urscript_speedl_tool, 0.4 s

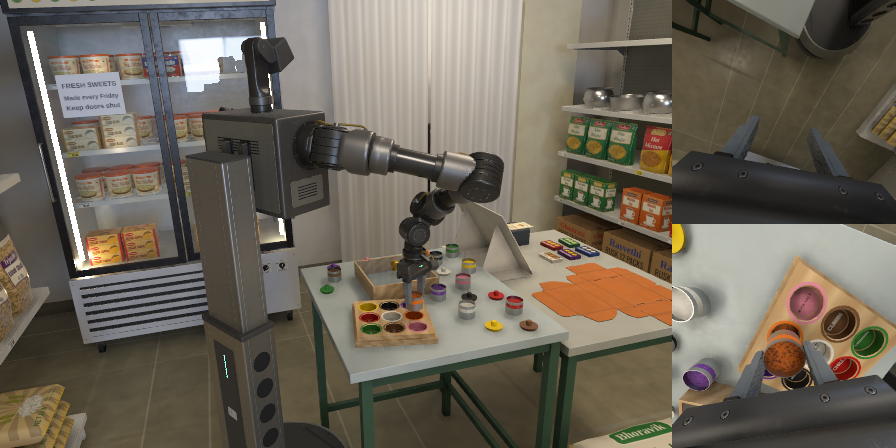R 201 693 1356, 0 100 0, -72 0 -69, 51. L -248 609 1962, 0 100 0, -90 0 -43, 67. Camera 786, -2 31 95, 100 5 0

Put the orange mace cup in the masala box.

speedl(in_tool([-0.001, 0.001, 0.065, 0.00, 0.00, 0.00]), a=5) # right
rq_move(158) # right
speedl(in_tool([0.000, 0.000, 0.000, 0.00, 0.00, 0.00]), a=5) # left
rq_move(99) # left
